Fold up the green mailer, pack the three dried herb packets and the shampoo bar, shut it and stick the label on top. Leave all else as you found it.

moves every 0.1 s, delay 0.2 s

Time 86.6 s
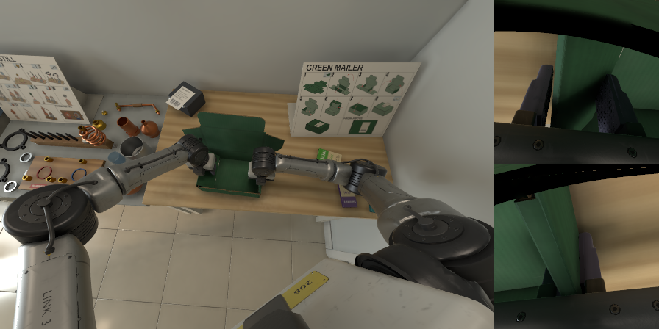C569 R513682302503600499599497487010e592642289 L459676310504600499599496486046e413588255 E469569

L495507500500501501461
L496504500
L495502501
L497500500
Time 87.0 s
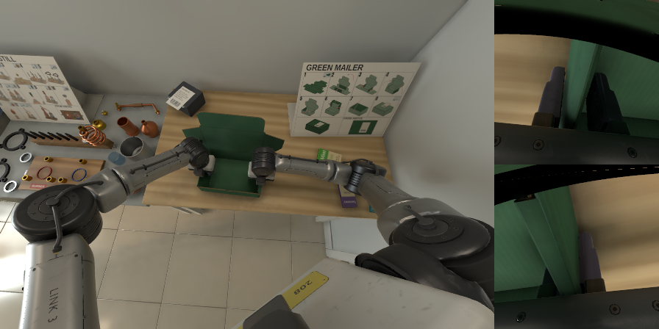C569 R513682302503600499599497487010e592642289 L458680310501600500599499486023e414590255 E469569

hold
L500499500
hold
hold
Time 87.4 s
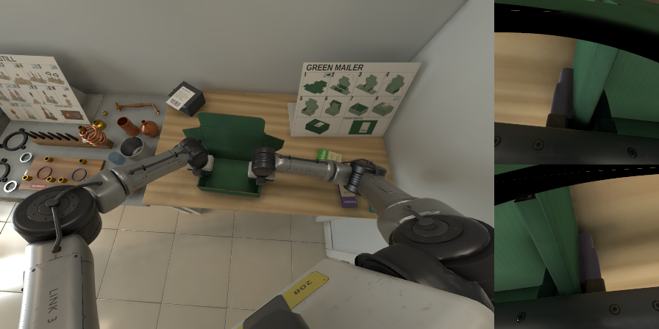C569 R513682302502600499599498487010e592642289 L456680310500600501599500486010e414590255 E469569

hold
hold
hold
hold
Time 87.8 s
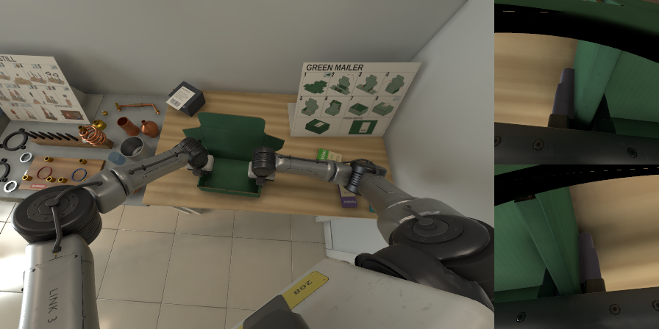C569 R513682302502600499599498487010e593642289 L456680310500600500599500486009e414590255 E469569

hold
hold
L501504500499501500508
L501509499
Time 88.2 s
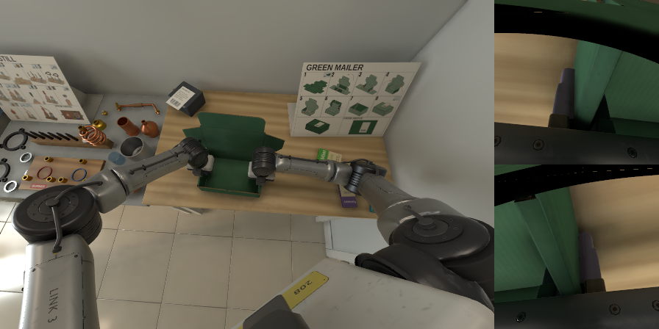C569 R513682302502600499599498487010e593642289 L456680310500600500599500486008e414590255 E469569

L501514499
L501519499
L500515498500501504508
L500514498501501508508
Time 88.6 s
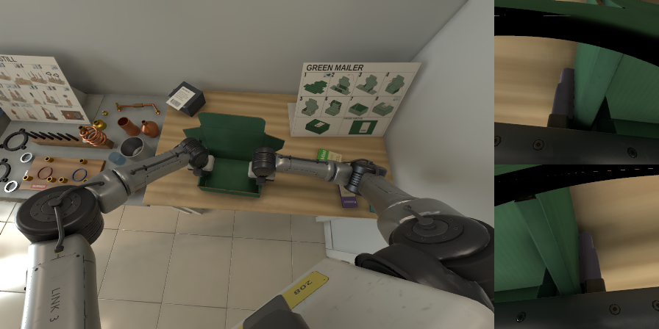C569 R513682302502600500599498487010e593642289 L456682310500600500599500486010e415592255 E469569

L499513497501500509500
L499512498501500510508e514500509
L499512497501500509500
L500512497501501506508
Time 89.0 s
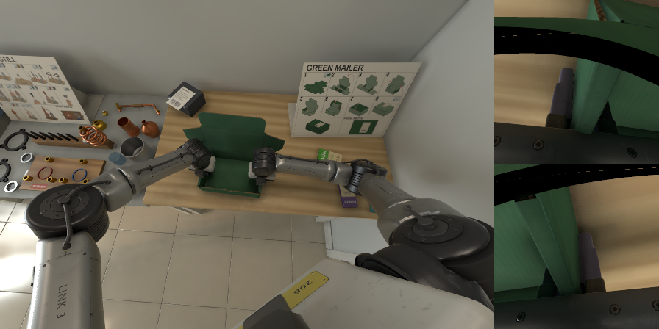C569 R513682302502600500599498487010e593642289 L456683311494600501599506486012e417592256 E469569

hold
L501512497500500504508
hold
L501512497
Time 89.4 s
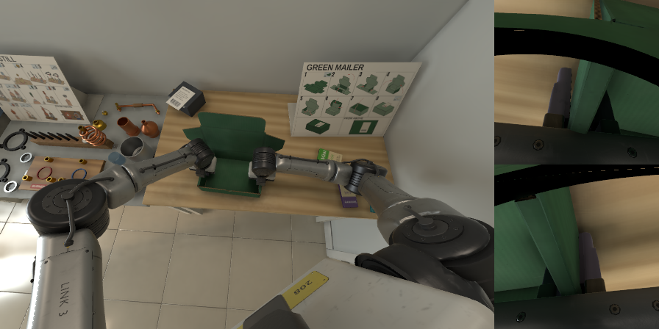C569 R513682302502600500599498487010e593642289 L456682311489599502598511486014e419590258 E469569

hold
hold
L501512497500501501508
R501501499500500497540 L502510497499501499518
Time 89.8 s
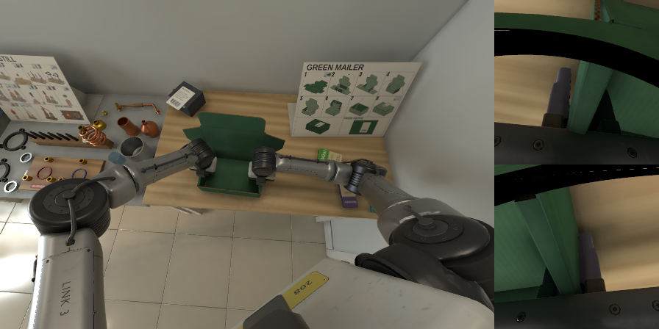C569 R513682302502600500599498487010e593642289 L456682311487599502598513486015e419590258 E469569

R500501500500501498540 L502506497499501494500
R500500500500501499540 L503502497499500491500
R500499500500501501540 L501499497499500492500
R501490499500500501540 L499492498500500497500
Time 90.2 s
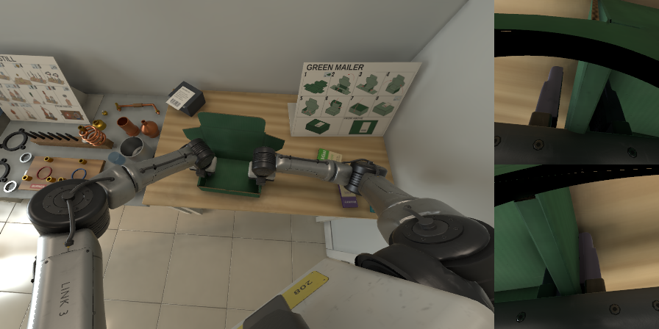C569 R513682302502600500599498486009e593642289 L456682311491600501599509485033e418590257 E469569

R502475499500499498540e497492511 L497482499501500506500
R502459500500499497540e496479527 L498465501501500508500
R503449500500500499535e501465539 L498449501500500502500
R515451494e516455539 L485447498499500496500
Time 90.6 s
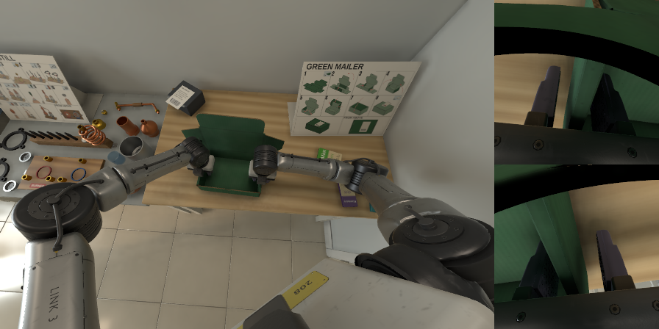C569 R513674301502600500599498486050e593638294 L456677310492600501599508485033e415584257 E469569

R533466484500500501500e536458521 L464460492499500494500
R542481479499500502500e545469503 L455476489499500494500
R538490480e540479494 L459487490499500496500
R524494488499501501500e526487494 L473494495499500498500
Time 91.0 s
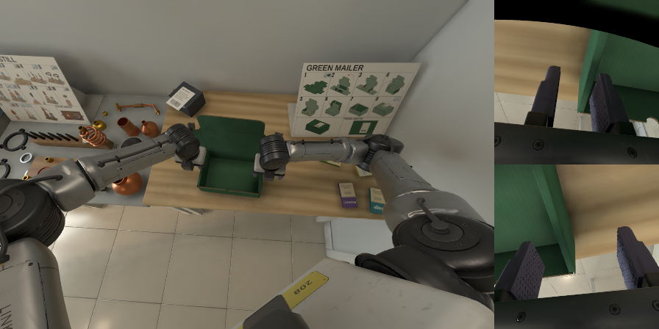C569 R520658299502600501599498486080e600626303 L449659309496600501599504485033e406574252 E469569

R510498495e511493497 L488497499
R502500499e502498499
hold
hold
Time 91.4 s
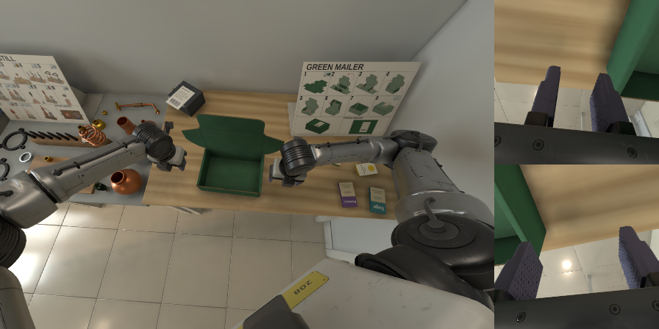C569 R531655293500600500599500486080e611619302 L437655306500600500599500485033e398572245 E469569

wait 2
R500501500 L499501500
Re501497498 Le501498500
hold
Re501492497 Le502496502
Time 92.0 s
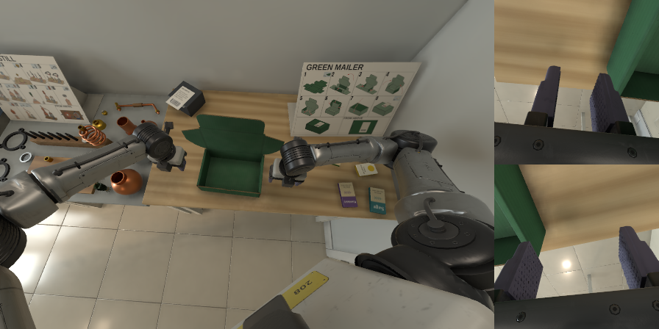C569 R531655293500600500599500486080e611619302 L437655306500600500599500485033e398572245 E469569

R500501500e501490496 Le502495502
Re502488495 Le503493502
Re502488495 Le503495502
Re501486495 Le504494502
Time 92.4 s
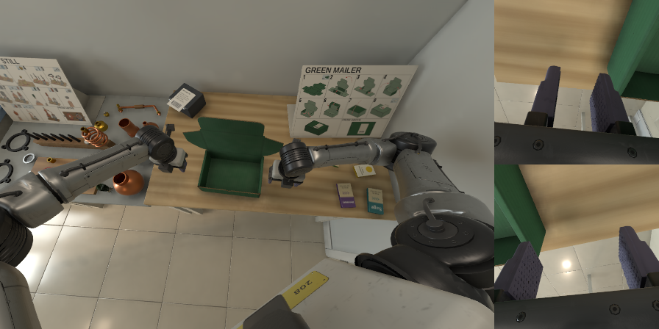C569 R531659293500600500599500486080e612620300 L437659307500600500599500485033e398574246 E469569

Re501485494 Le504493502
Re501485494 Le505493502
Re500485494 Le505493502
Re500485494 Le505493502
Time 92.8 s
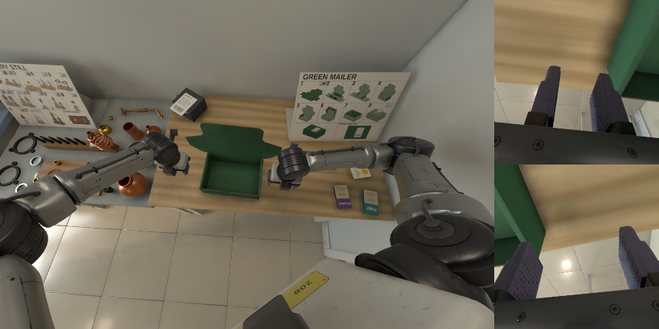C569 R531668293500600499599500486080e612622298 L437668306500600500599500485033e401580247 E469569

Re500485494 Le505493502
Re499485495 Le506493502
Re499485495 Le506493502
Re499485495 Le506494501
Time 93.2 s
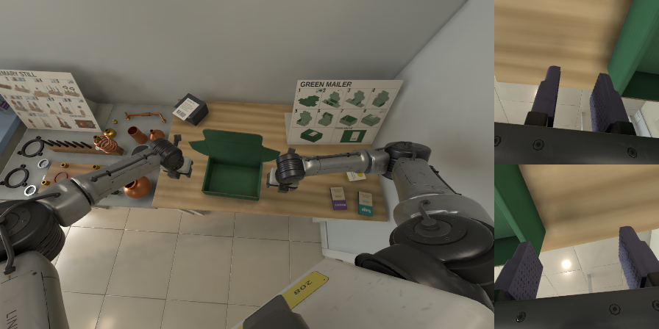C569 R531676293500600499599500486080e612625296 L437676306500600500599500485033e402586247 E469569

Re499486495 Le506494501
Re499488496 Le505495501
R500499500e499491497 Le504496501
Re499493498 L501499500e503497500
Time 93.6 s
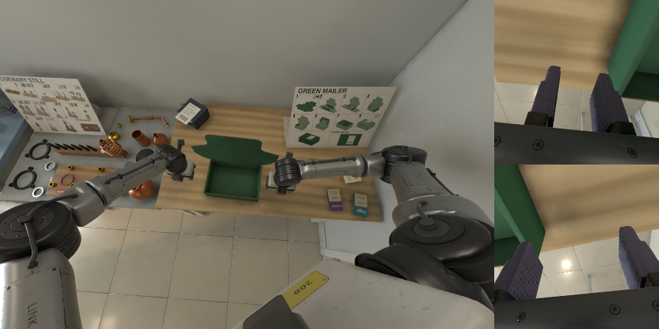C569 R531686293500600499599500486080e611627293 L437686306500600500599500485033e406592248 E469569

Re499494498 Le502497500
L500499500
hold
hold
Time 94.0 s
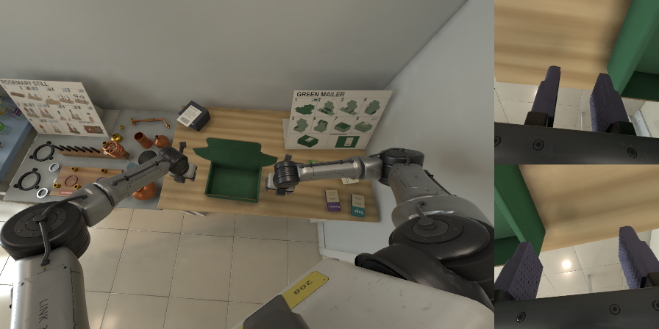C569 R531690293500600499599500486080e611629292 L437690306500600500599500485033e407595248 E469569

hold
hold
R499500502 L499500501 B499501499
R498500504500499500500 L497500501500499499500 B497502496
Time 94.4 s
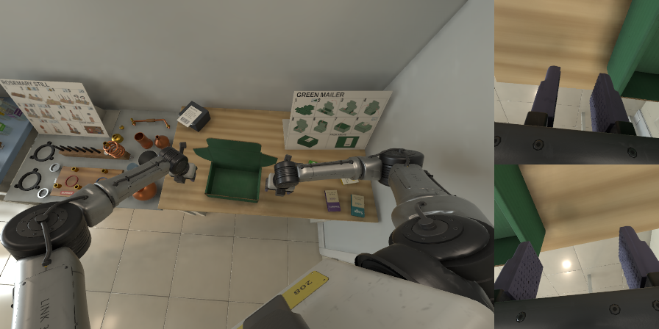C569 R531690293500600499599500486080e611629293 L437690306500600500599500485033e407595248 E469569

R495500507500498500500 L494500502500498499500 B495503492
R493500510500497500500 L492500502500497500500 B492505489
R491500513500497500500 L491500504500497500500 B490507486
R489499513500497500500 L489500503500497500500 B489508484
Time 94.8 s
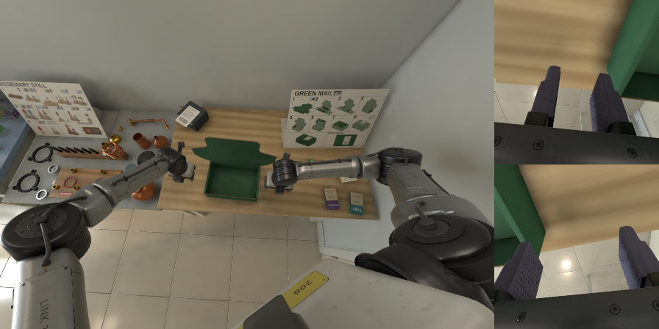C569 R529690296500600500599500488080e609629294 L435690307500600500599500488033e406596247 E469569

R489500514500497500500 L488500504500497500500 B488508484
R489500515500497500500 L488499505500497500500 B488507484
R489500514500497500500 L489499504500497500500 B489507485
R490499511501497500500 L490500502500497500500 B491506487
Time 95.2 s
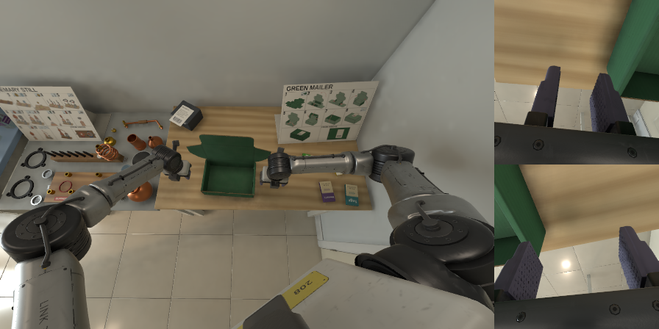C569 R525690301500600499600500492080e605630297 L430690309500600500600500491033e406596247 E469569

R492499509 L491500502 B493504490
R496500505500499500500 L495500502500499500500 B495503493
R498500503
hold
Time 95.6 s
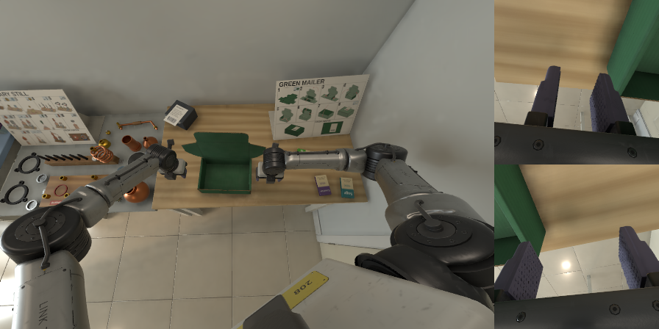C569 R522690305500600500600500495080e602630298 L427690310500600500600500495033e405597246 E469569

hold
hold
hold
hold
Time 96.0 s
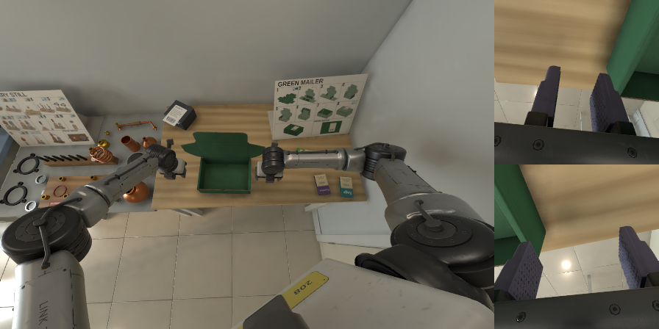C569 R521690306500600500600500496080e601631298 L426690310500600500600500495033e405597246 E469569

Re500506494
R500500500e500516482
Re498524472
Re496527468
Re494527466
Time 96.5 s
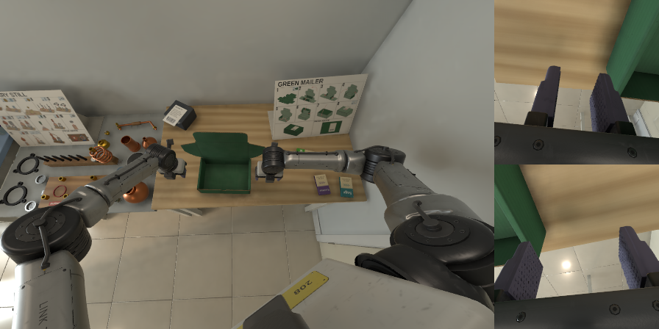C569 R521690306500600500600500496080e601636291 L426690310500600500600500495033e406597246 E469569

R500500500e491526465
Re487526464
Re484525463
Re481523463
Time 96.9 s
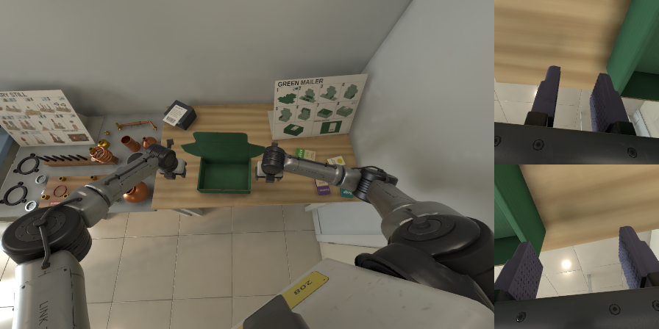C569 R521690306500600499600500496080e599645281 L426690310500600500600500495033e406597246 E469569

Re478521463
Re475519464
Re472517464
Re470514465
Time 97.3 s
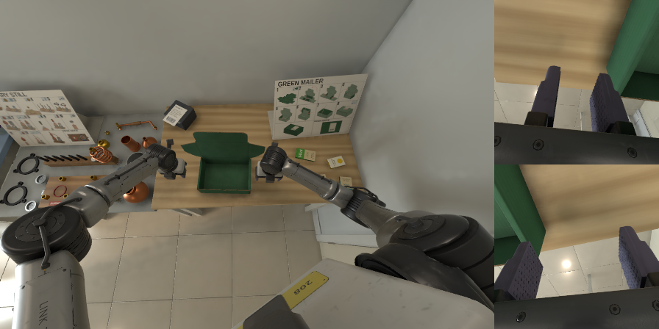C569 R521690306500600499600500496080e588656261 L426690310500600500600500495033e405597246 E469569

Re467512466
Re467509469
hold
Re492501493
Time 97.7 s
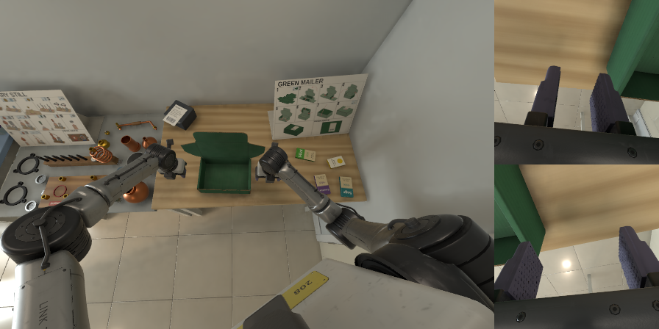C569 R521690306500600499600500496080e575662247 L426690310500600500600500495033e405597246 E469569

hold
hold
R515505507500490500500
R533510516500479500500
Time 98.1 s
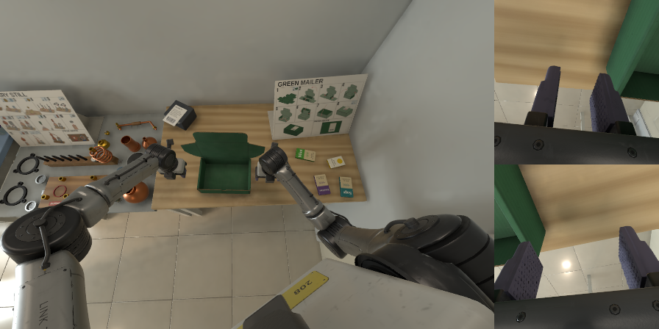C569 R521690306500600500600500496080e573662245 L426690310500600500600500495033e406597246 E469569

R549513525500471500500
R553514530500466500500
R554513534500465500500
R554512536500465501500
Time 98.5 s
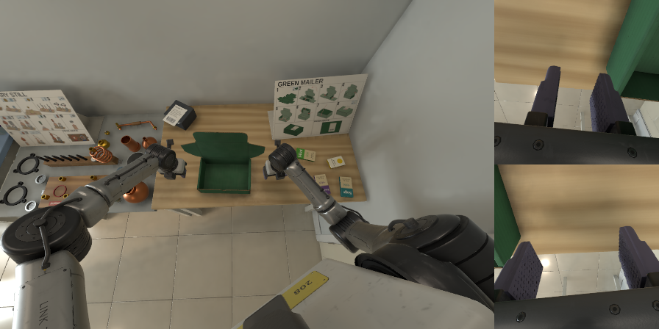C569 R533693311500600500598500522080e586659251 L426690310500600500600500495033e405597246 E469569

R554512536500464501500
R554512536500464500500
R553512536501465500500
R551511535501466500500
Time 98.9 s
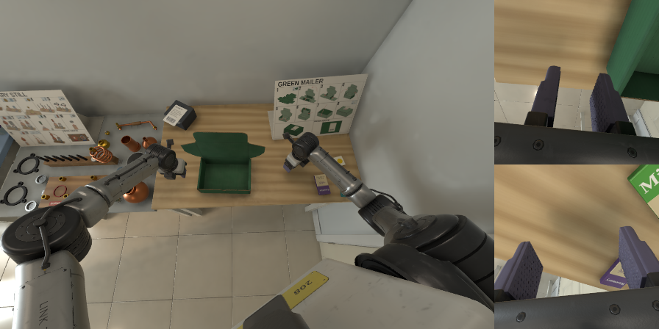C569 R556699326500600500574500568080e607649262 L426690310500600500600500495033e405597246 E469569

R543509528500472500500
R531506521500479500500
R516504510500489500500
hold
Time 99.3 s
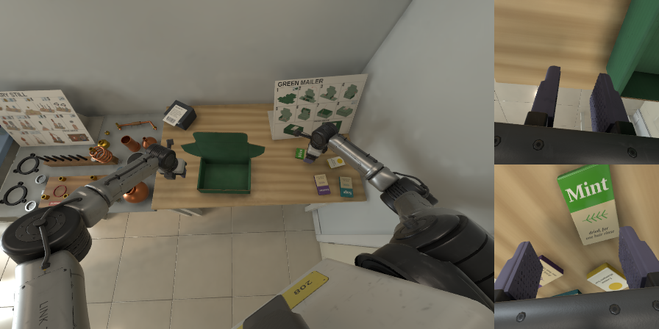C569 R579704341500600500531500595080e619636274 L426690310500600500600500495033e405597246 E469569

hold
hold
R500500501500500500500
hold
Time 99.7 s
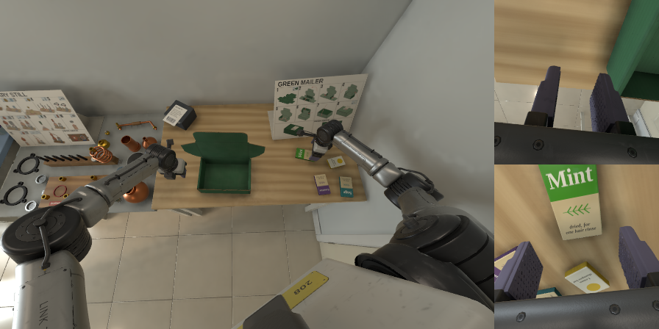C569 R581705342500600500525500597080e620635274 L426690310500600500600500495033e406597246 E469569

R497505501
R493514503
R488523505
R485529505
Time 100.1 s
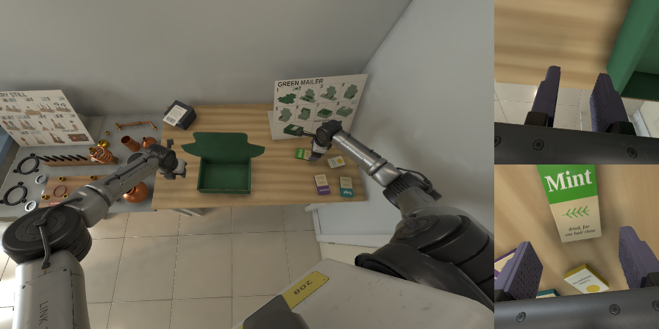C569 R581706343500600500525500597080e619636274 L426690310500600500600500495033e405597246 E469569

R488528504
R494524501
R499515500
R501507500
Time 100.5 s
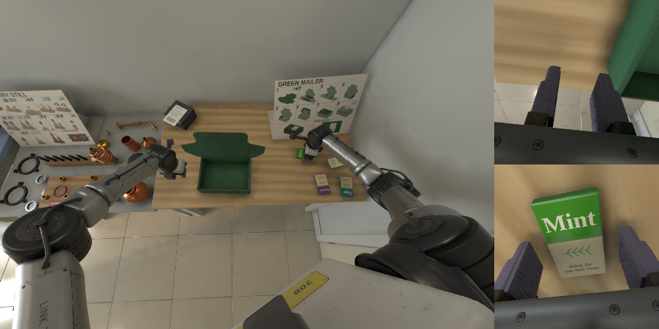C569 R576719345500600500525500597080e609641277 L426690310500600500600500495033e406597246 E469569

hold
hold
hold
hold
R500500500500500500494
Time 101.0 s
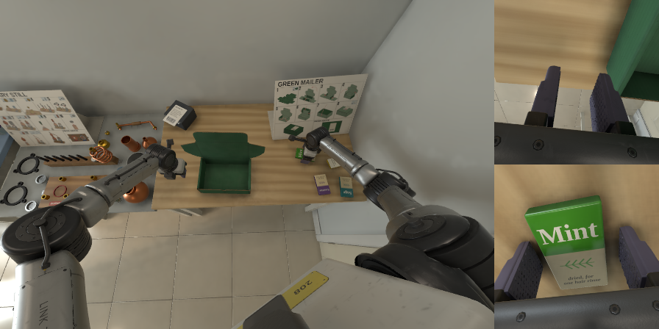C569 R576721345500600500525500597080e608642277 L426690310500600500600500495033e406597246 E469569

hold
hold
hold
R500500500500500500494
hold
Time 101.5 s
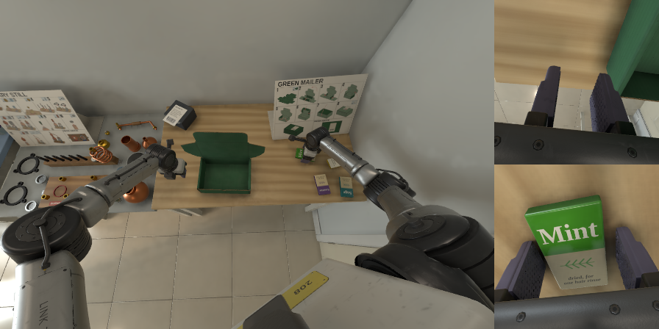C569 R576721345500600500525500597074e608642277 L426690310500600500600500495033e406597246 E469569

R500500500500500500494
hold
R500500500500500500494
hold
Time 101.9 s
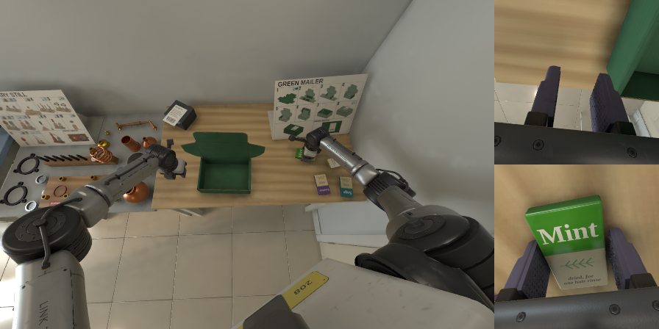C569 R576721345500600500525500597062e608642277 L426690310500600500600500495033e406597246 E469569

R500499500500500500494
hold
R500497500
R498482499500500500504e508498496
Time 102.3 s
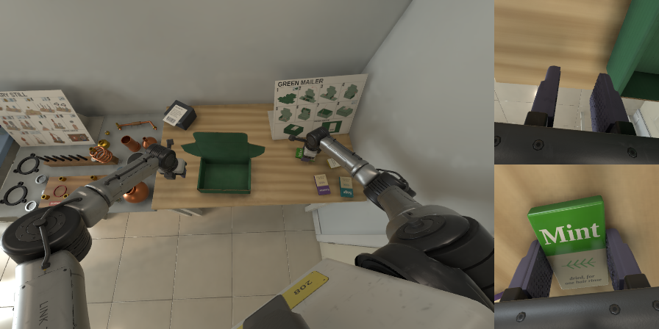C569 R576720345500600500525500597055e608642277 L426690310500600500600500495033e406597246 E469569

R494466496500501500500
R480464483500508500500
R464471470500516500500
R452478460500520500500
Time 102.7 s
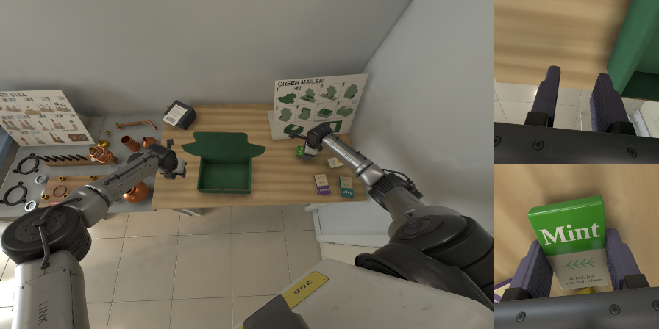C569 R572709342500600500529500596055e612640274 L426690310500600500600500495033e405597246 E469569

R449481458499521500500
R450482460499521500500e476522477
R449483460500521500500e470523476
R446485465500521500500e463523480
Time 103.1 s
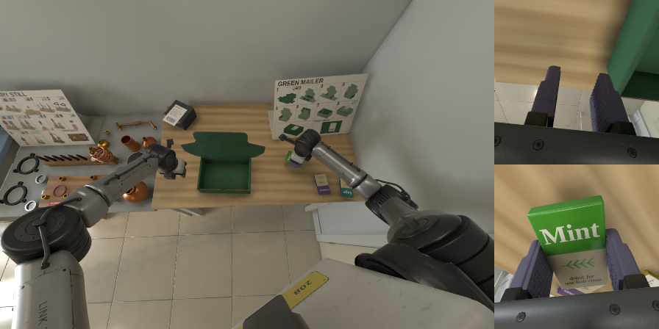C569 R552700326500600500556500583055e607648265 L426690310500600500600500495033e405597246 E469569

R443487473500521500500
R439491487500521501500
R435496498499521500500
R433499504499521500500
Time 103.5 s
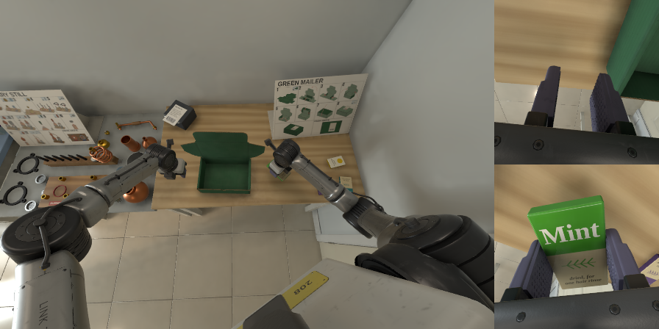C569 R528695315500600501579500562055e588657260 L426690310500600500600500495033e405597246 E469569

R433498505500520500500
R435499503501520500500
R434499501501520500500
R434499501500520501500
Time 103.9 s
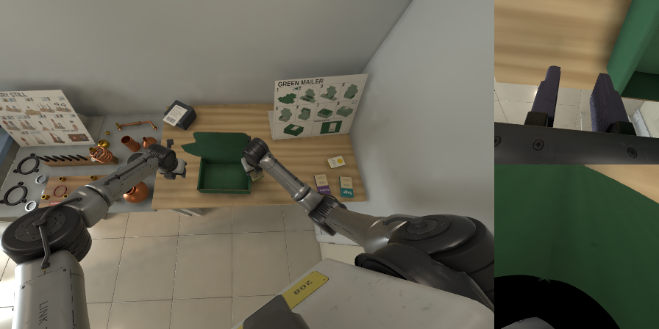C569 R500694317500600500594500535055e560659263 L426690310500600500600500495033e405597246 E469569

R434500501500520501500
R438508502501519500500
R445519501501517500500
R467539501500511501500
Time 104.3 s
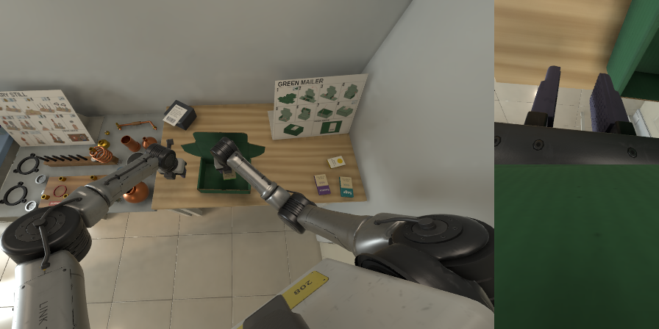C569 R475695317500600500600500510055e540656264 L426690310500600500600500495033e405597246 E469569

R488554500500504501500
R501553500
R502539500
R501520501
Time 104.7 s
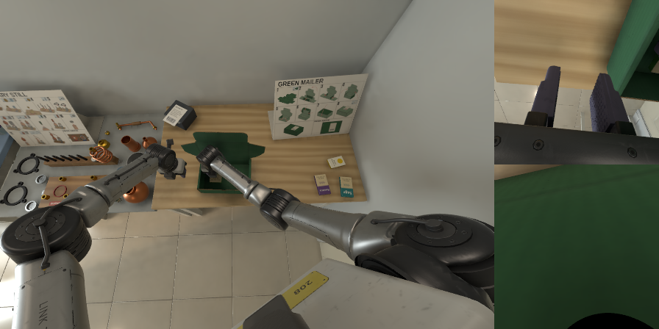C569 R463712318501600500600499496055e525649266 L426690310500600500600500495033e405597246 E469569

R502507501
hold
hold
R500500500500500500518
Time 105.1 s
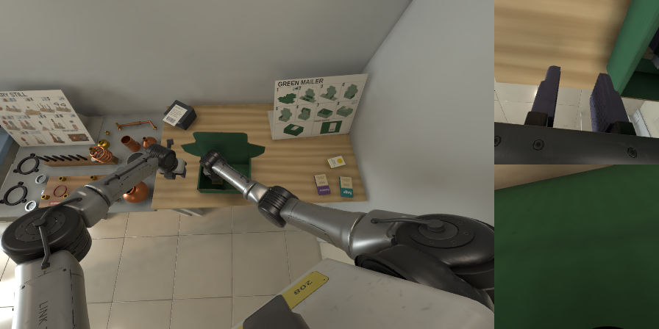C569 R463719318500600500600500497055e523648268 L426690310500600500600500495033e405597246 E469569

hold
hold
hold
hold
hold
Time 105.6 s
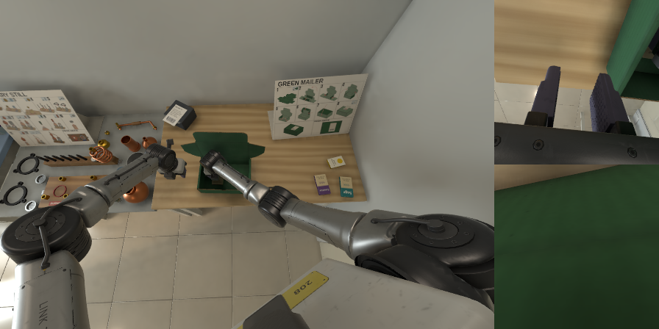C569 R463719318500600500600500497070e523648268 L426690310500600500600500495033e405597246 E469569

R500497500
R500482500
R500464500
R502449500
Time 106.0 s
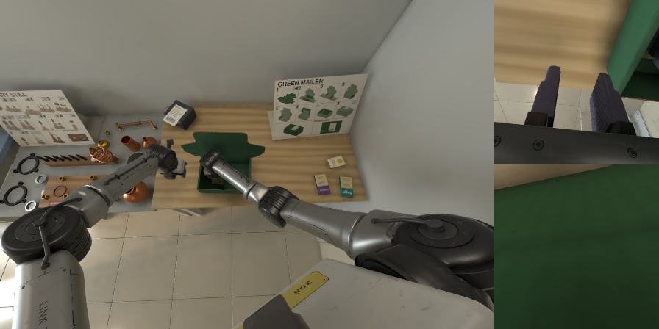C569 R463716318500600500600500497073e524648267 L426690310500600500600500495033e405597246 E469569

R508444499
R529459496
R550480493500498499500
R563497491e551521485
